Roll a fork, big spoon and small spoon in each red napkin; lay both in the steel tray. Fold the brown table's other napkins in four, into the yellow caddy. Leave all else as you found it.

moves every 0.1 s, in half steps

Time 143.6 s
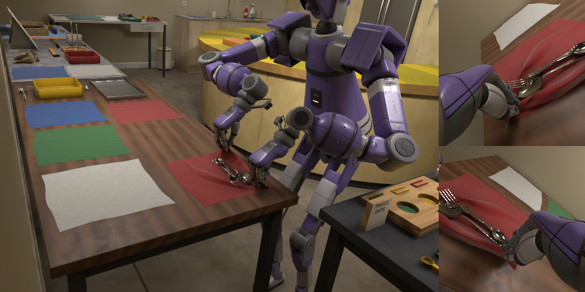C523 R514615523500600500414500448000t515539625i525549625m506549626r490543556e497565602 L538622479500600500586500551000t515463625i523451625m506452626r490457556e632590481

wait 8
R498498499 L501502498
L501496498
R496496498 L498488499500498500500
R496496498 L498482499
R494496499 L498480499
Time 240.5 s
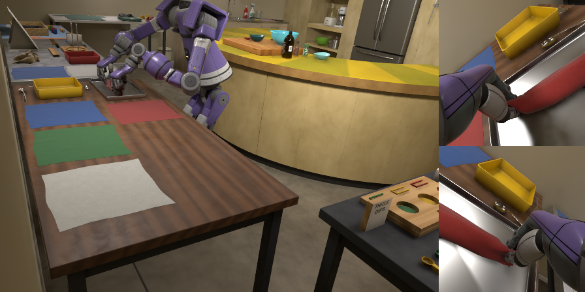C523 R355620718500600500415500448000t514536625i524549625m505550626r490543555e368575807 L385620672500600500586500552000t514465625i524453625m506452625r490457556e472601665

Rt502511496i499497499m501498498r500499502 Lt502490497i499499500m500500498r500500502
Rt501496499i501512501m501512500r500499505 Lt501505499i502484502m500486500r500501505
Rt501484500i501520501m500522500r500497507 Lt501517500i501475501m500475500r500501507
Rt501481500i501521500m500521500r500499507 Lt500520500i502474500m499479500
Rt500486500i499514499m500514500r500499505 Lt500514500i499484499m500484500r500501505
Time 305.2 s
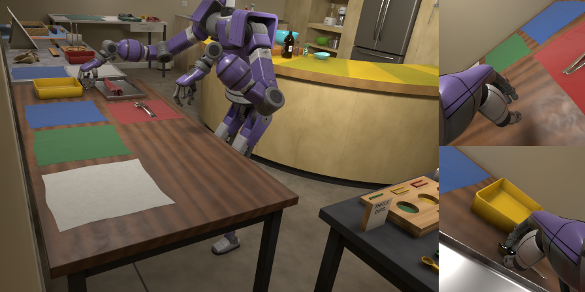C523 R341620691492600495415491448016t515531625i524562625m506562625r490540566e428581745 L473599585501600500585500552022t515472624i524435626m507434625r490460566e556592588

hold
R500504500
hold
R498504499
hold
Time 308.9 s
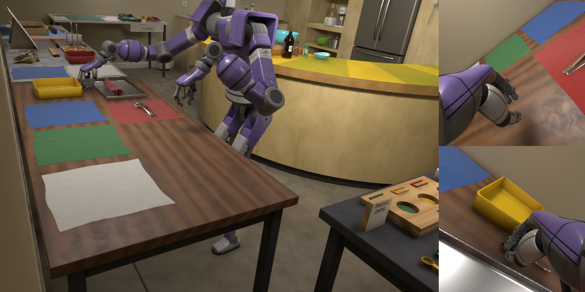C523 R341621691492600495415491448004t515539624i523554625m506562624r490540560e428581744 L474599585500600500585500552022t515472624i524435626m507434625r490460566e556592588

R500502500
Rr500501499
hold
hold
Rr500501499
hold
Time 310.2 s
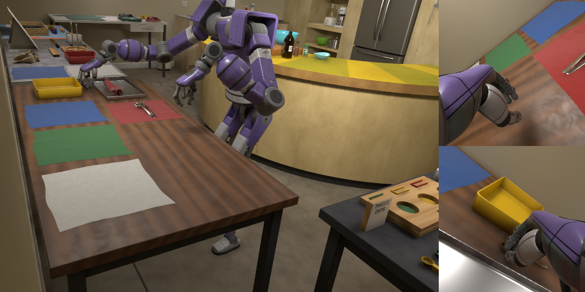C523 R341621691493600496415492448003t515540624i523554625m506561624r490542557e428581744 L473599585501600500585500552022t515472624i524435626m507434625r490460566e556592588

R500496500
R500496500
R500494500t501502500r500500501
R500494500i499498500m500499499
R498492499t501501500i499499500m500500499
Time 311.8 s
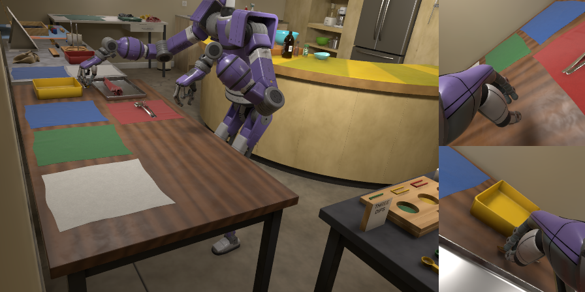C523 R341617691493600496415492448002t515540624i524553625m506561625r490541561e428580745 L473599585501600500585500552022t515472624i524435626m507434625r490460566e556592588

R502494501r500501499
R502494501500502500500t501505499r500501498
R502494501i499496499
R503492499500502500500m500498499
R503490499500502500500
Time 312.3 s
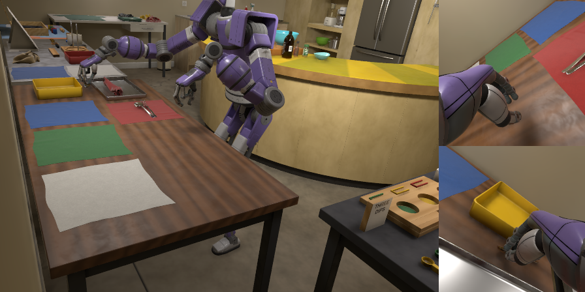C523 R342615691493600496414491449001t515541624i523553626m506560625r490542559e428580746 L473599585501600500585500552022t515472624i524435626m507434625r490460566e556592588

R502490501500502500500
R502488501500504500500t502506498
R502484501
R502484501500502500500
R502482501500502500500
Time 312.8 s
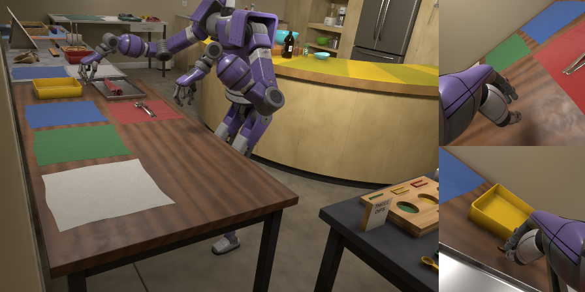C523 R342612691492600496413491452000t515541624i523553626m506560625r490542559e427579746 L473599585501600500585500552022t515472624i524435626m507434625r490460566e556592588

R501480498500502500500
R501478498500502500500
R502480501500502500500
R502488501
hold
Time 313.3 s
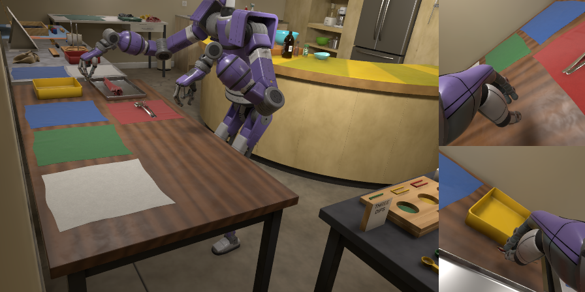C523 R342607691492600496412491453000t515541624i523553626m506560625r490542559e427578747 L473599585501600500585500552022t515472624i524435626m507434625r490460566e556592588

hold
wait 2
R515490490501502503500
R532482479503506504500
R548476469504508505500
R558474461503508506500t502506498i499495498m500498499
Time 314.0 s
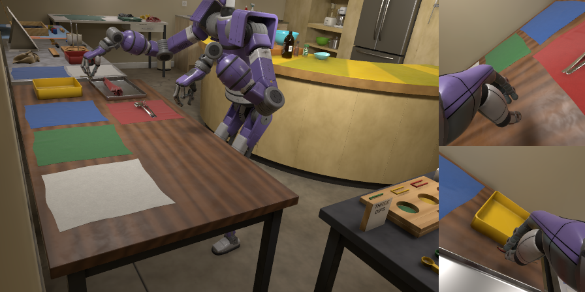C523 R349604687489599498411490456000t515541624i523553626m506560625r490542559e428579748 L473599585501600500585500552022t515472624i524435626m507434625r490460566e556592588

R561484458503508506500t502507498m500497499r500500499
R562494456503506504500t502508497i499494498r500501498
R563498454501506503500
R563498454501506503500
R564502453501506503500r500500499
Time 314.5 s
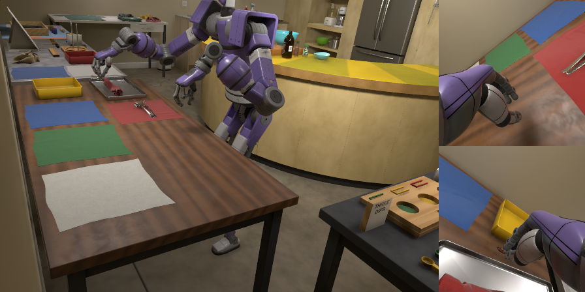C523 R365601675485599500409486462000t515541624i524552626m507559624r490543557e431585745 L473599585501600500585500552022t515472624i524435626m507434625r490460566e556592588

R561500454501506503500
R561502454501506503500
R564502453501506503500
R562502452503506504500
R563500450503506504500e506514455
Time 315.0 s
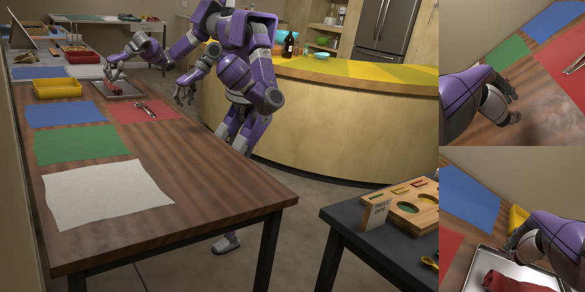C523 R382602663481598502407483467000t515541624i524552626m507559624r490543556e434591735 L473599585501600500585500552022t515472624i524435626m507434625r490460566e556592588

R561500451501506503500e506512455
R561502451501504503500
R562502452501506503500
R561500451501506503500
R561502449501506503500
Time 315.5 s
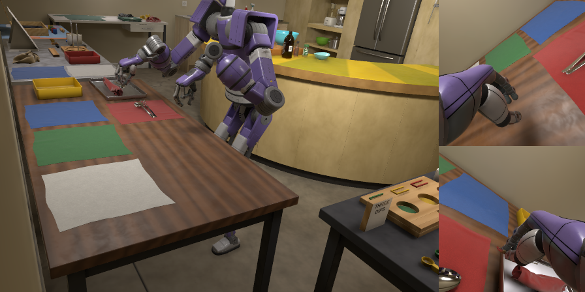C523 R399602650478598504406480473000t515541624i524552626m507559624r490543556e437595721 L473599585501600500585500552022t515472624i524435626m507434625r490460566e556592588

R561504451501506503500
R562504447501506503500t502507498
R564504444501504503500t502508498m499498499e520504438
R564506444501504503500e528506436
R567510443499506502500e558520431
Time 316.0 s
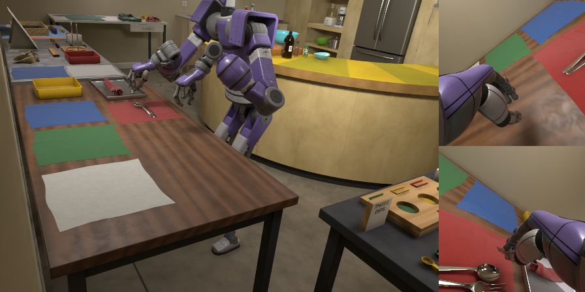C523 R416603635475597505405477477000t515541624i524552626m506559624r490543556e444597704 L473599585501600500585500552022t515472624i524435626m507434625r490460566e556592588

R567514443499506502500t502507498m500499500e574524433
R562514445499504502500t502505498i499495498r500500501e567514443
R557518449499504502500e553506451
R551522455500506504500r500499502
R543526462t502507498e525498470
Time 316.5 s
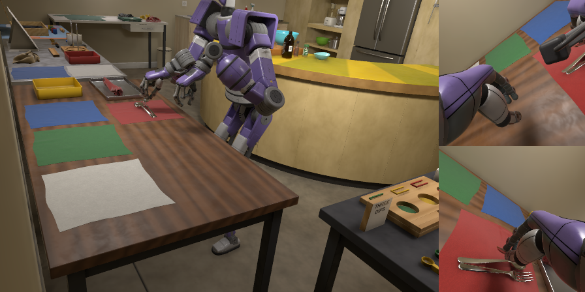C523 R432607621474596506405475483000t515540624i524552626m506559625r490543557e460601689 L473599585501600500585499552022t515472624i524435626m507434625r490460566e556592588

R533532468499502502500t502508497e509494482
R519534481t503509497i498495498m500498499r500501499e495494493
R510532490i498494498e488496501
R501520498t502508498r500501498e491498504
R500506500t502505499i499495498m500499500r500500499e496498503
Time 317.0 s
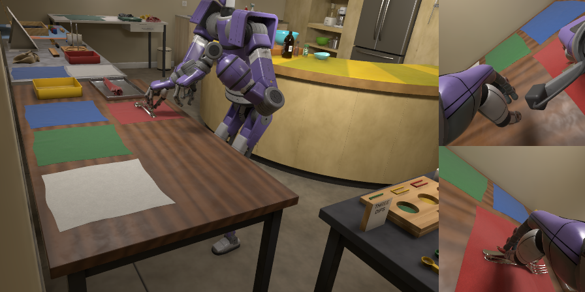C523 R438615616473596506405474484000t515541624i524553626m506559625r490543557e460600687 L473599585501600500585500552022t515472624i524435626m507434625r490460566e556592588

Rr500499501
hold
R500502500t502506498
R500506500
R502510501e495498502
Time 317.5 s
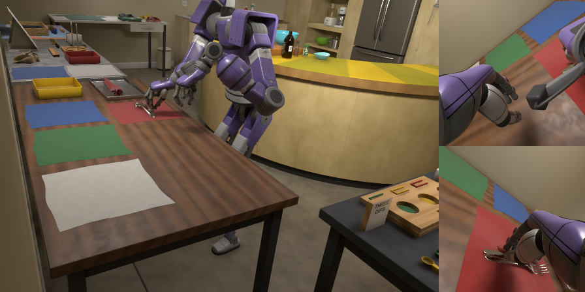C523 R438616616473596506405474484000t515541624i524552626m507559625r490542558e460600688 L473599585501600500585500552022t515472624i524435626m507434625r490460566e556592588

R502510501e490498501
R500510500e490498501
R499512502500502500500e492498502
R500510500e490496501
R500510500e490494501
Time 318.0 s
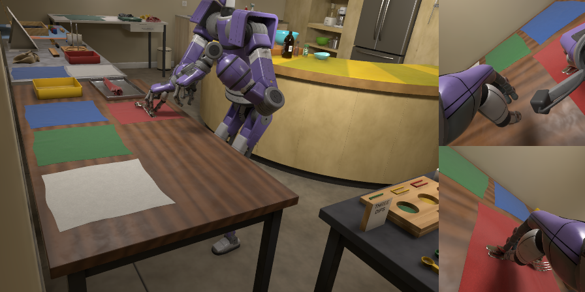C523 R438618616473596506405474484000t515541624i524552626m507559625r490542558e457599688 L473599585500600500585500552022t515472624i524435626m507434625r490460566e556592588

R500508500e490494501
R500508500e488494501
hold
hold
R500500500 L500500500
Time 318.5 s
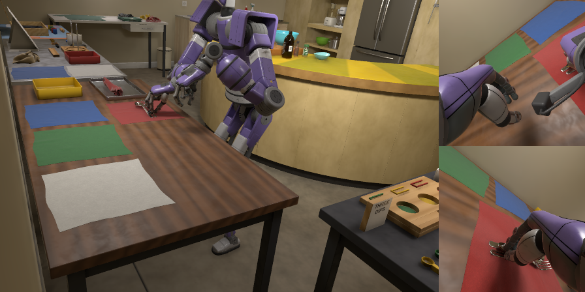C523 R438620616473596506405474484001t515540625i524552625m507559625r490542558e455598688 L474599585501600500585500552022t515472624i524435626m507434625r490460566e556592588

hold
hold
hold
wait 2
R497500501t501505498i499498499
Rt500501500i500499500m500499500
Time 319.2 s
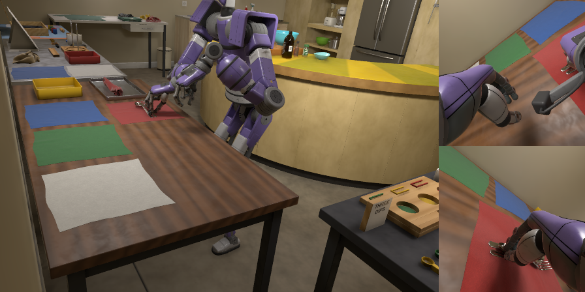C523 R438620616473596506405474484001t515540625i524552625m507559625r490542558e455598688 L474599585501600500585500552022t515472624i524435626m507434625r490460566e556592588

Rt500499500i500501500m500501500
Rt500498500i500501500m500502500
Rt500498500i500503500m500503500
Rt500498500i500503500m500504500
Rt500492500i500510500m500508500r500499502
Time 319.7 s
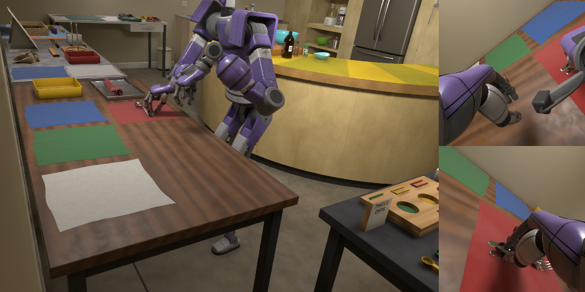C523 R438620616473596506405474484008t515536625i524556626m507563625r490542558e455598688 L474599585501600500585500552022t515472624i524435626m507434625r490460566e556592588

Rt500491500i500511500m500508501r500499505
Rm500505501r500499506
Rm500501500r500499505
Rm500498500r500499503
Rr500500502
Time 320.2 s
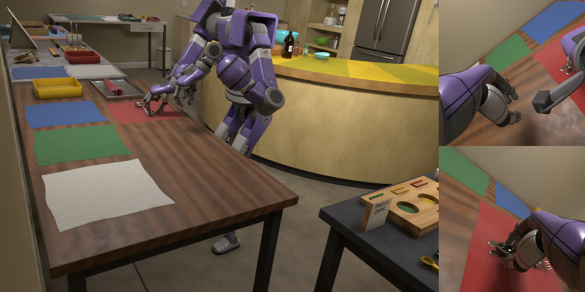C523 R438620616473596506405474484024t515528625i524566626m507568625r490540565e455598688 L474599585501600500585500552022t515472624i524435626m507434625r490460566e556592588

Rm500498500
hold
hold
hold
hold
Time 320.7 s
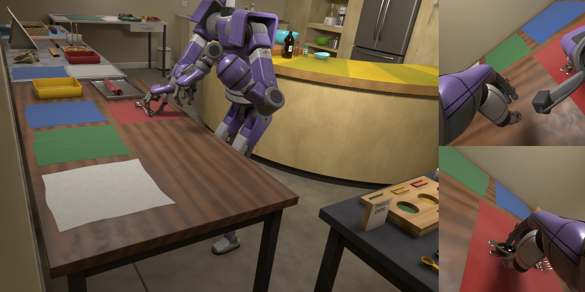C523 R438620616473596506405474484023t515528625i524566626m507567625r490540566e455598688 L474599585501600500585500552022t515472624i524435626m507434625r490460566e556592588

hold
hold
hold
hold
hold
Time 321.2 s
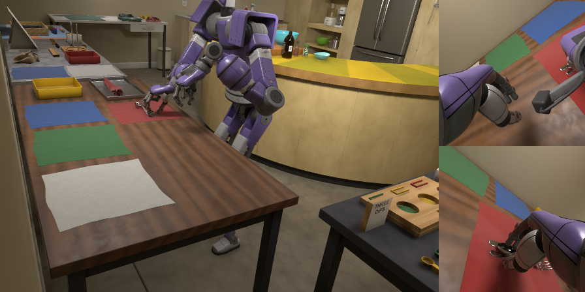C523 R438620616473596506405474484023t515528625i524566626m507567625r490540566e455598688 L474599585501600500585500552022t515472624i524435626m507434625r490460566e556592588

R503500499
hold
hold
hold
hold
